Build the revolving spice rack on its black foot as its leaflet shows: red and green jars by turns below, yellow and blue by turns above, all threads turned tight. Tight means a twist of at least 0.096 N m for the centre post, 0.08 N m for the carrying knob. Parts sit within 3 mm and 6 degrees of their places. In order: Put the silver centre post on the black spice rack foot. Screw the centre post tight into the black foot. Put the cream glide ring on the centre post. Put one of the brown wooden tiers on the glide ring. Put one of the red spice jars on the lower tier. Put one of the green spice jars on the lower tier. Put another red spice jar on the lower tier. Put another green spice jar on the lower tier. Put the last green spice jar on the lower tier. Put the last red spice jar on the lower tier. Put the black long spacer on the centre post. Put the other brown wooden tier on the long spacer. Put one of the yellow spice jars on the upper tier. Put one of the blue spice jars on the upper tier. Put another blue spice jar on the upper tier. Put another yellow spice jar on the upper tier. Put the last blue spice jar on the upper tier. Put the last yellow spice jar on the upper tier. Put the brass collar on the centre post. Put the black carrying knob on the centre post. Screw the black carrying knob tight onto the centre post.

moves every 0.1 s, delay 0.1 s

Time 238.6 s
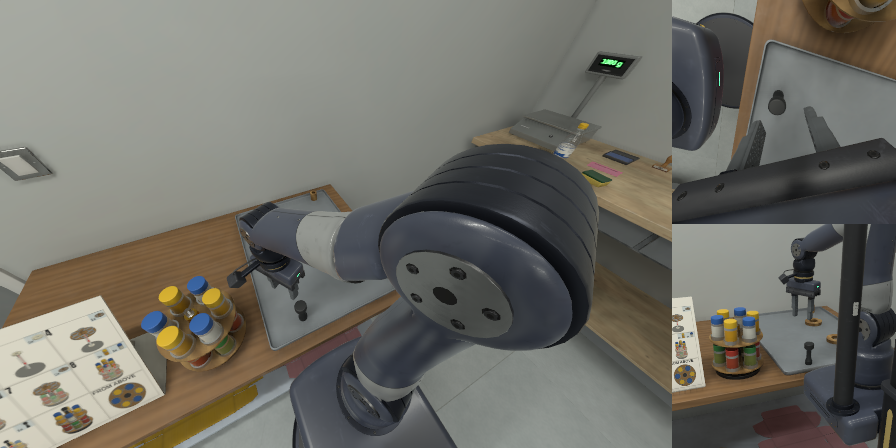C546 R471629318499600499411500546049e523522272

R514532503501493499500
R509532502501496500500
R505529501500498500500
R502523501500499500500
R501513501
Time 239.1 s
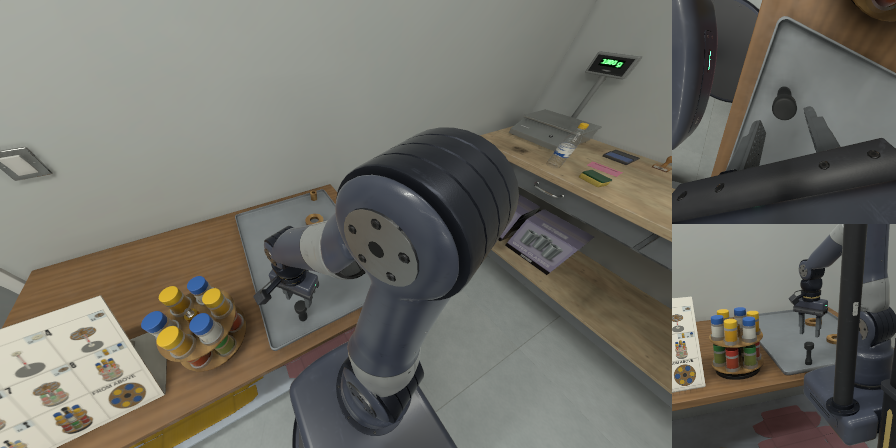C546 R476645319500600500408500539049e515523280

R501504500
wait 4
R500500500
hold
hold
R500500500
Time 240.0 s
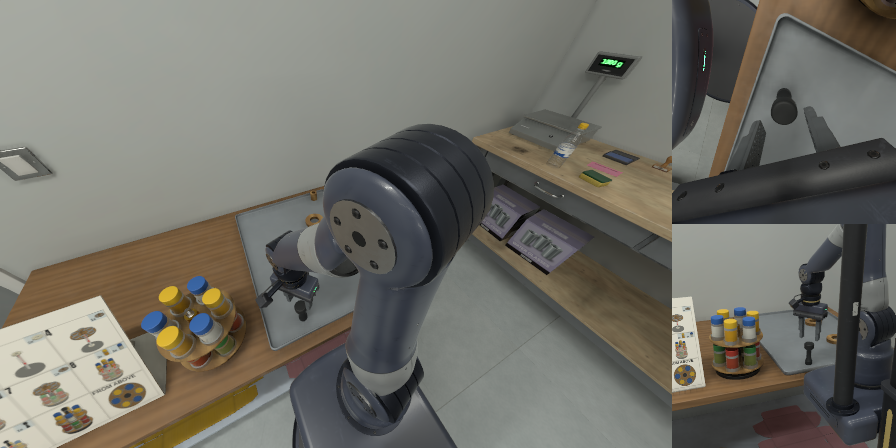C546 R476646319500600500408500539049e514523281

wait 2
R501507501
R501515501
R500519500
R500519500
R500515500
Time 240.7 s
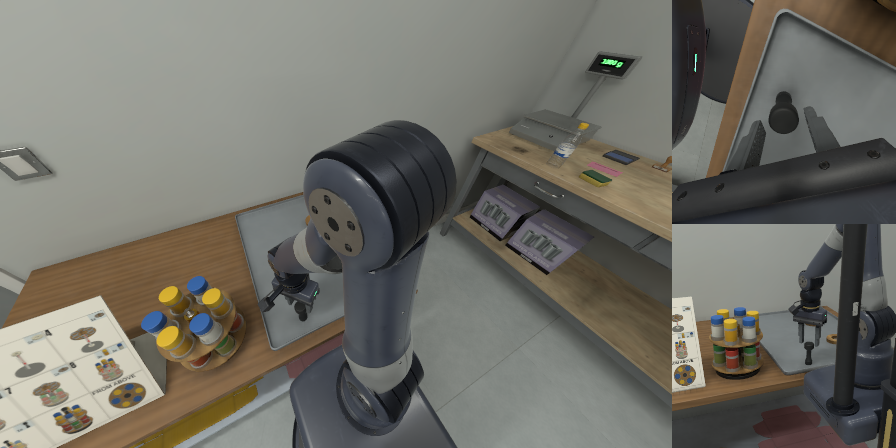C546 R476654319500600500408500539049e508524287

R501511500
R501505500
R501501500
hold
R500500500500500500479
hold
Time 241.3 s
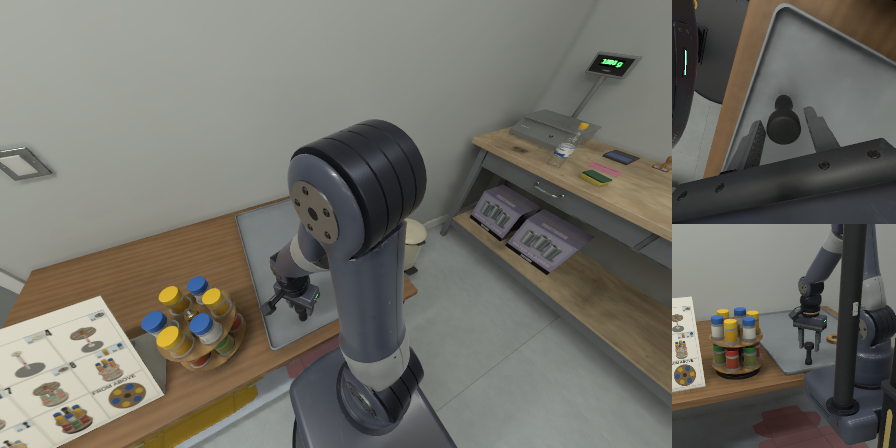C546 R476657319500600500408500539049e506525289

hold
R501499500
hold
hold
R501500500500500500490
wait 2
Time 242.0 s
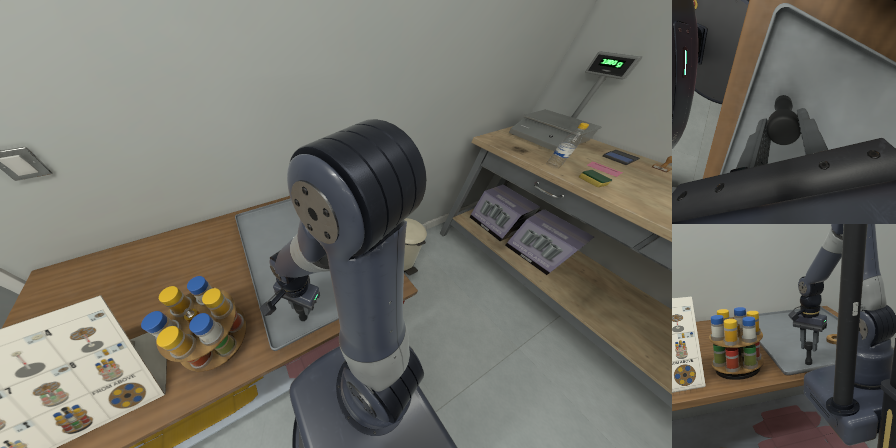C546 R476657319500600500408500539034e506525289

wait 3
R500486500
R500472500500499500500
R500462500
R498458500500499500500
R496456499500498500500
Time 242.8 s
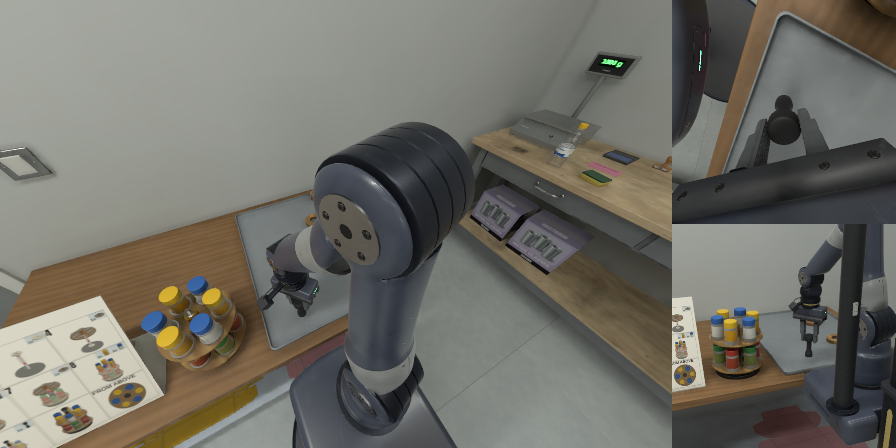C546 R475644319500600500408500538036e517522278

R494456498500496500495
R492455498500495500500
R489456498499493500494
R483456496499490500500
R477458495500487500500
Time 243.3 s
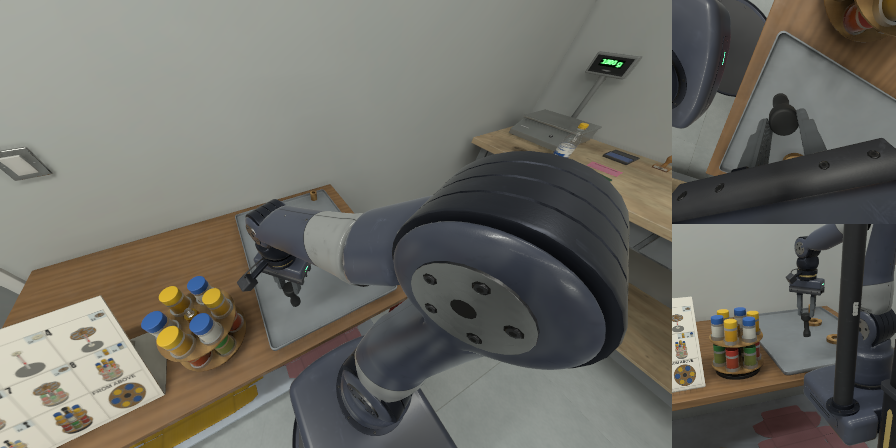C546 R470620318500600500404500529033e527522268

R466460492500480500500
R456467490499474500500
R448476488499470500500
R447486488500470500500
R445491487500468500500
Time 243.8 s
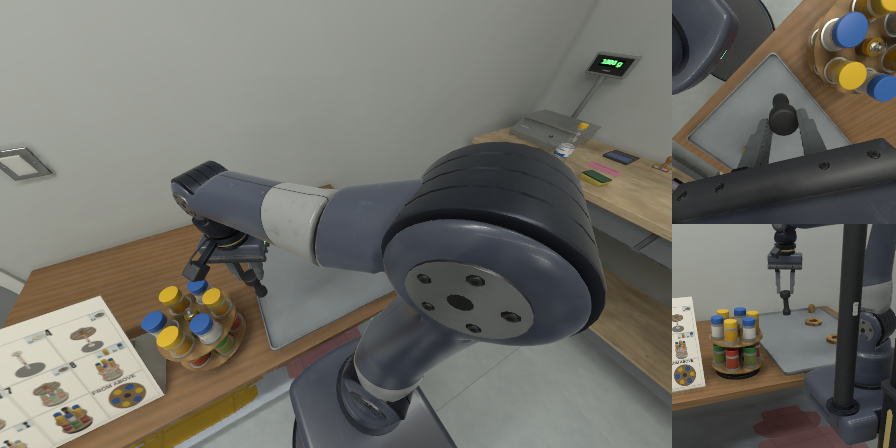C546 R449602313500600500401500485033e518522274

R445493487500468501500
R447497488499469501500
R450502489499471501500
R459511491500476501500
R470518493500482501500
